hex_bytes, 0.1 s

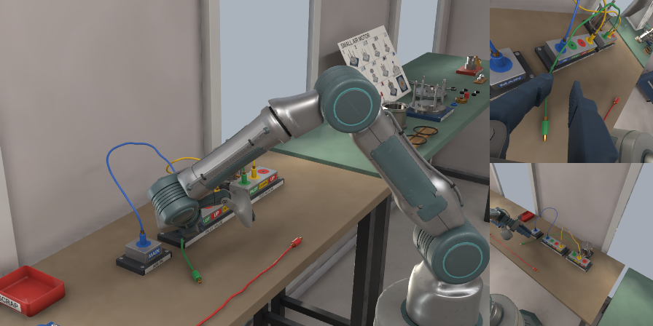R -108 712 1322, 12 64 76, 96 -26 7, 32. Camera 1664, 0 39 92, 100 0 0

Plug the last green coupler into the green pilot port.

79D7E17F37FE683786A54
